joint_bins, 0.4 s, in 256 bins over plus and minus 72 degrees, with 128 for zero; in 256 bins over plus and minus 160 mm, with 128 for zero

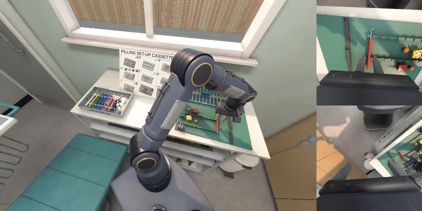R joints -16 13 11 77 -20 100 25, 413 -168 309, 0 0 -100, 0 100 0, 110. L joints -23 39 -9 88 -18 59 60, 511 105 62, 3 2 -100, -56 83 0, 22. Torso joints 413. Base. Head 52 52. Camera 20 59 621, 38 49 -78, 78 -62 0

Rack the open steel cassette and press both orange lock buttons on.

128 128 128 128 128 128 128 255 129 130 128 130 128 124 128 50 128 128 128 128 128 128
